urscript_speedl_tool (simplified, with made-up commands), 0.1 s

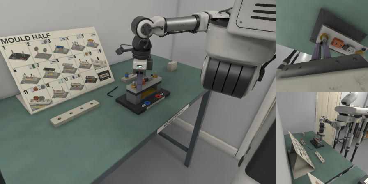R 17 319 591, -1 100 0, 9 0 100, 9. Base. Camera 418, 2 51 86, 100 -4 0

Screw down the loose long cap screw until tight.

speedl(in_tool([0.003, -0.020, 0.000, -0.02, 0.01, 2.02]), a=5)
rq_move(255)
set_base([0.000, 0.000, 0.00])
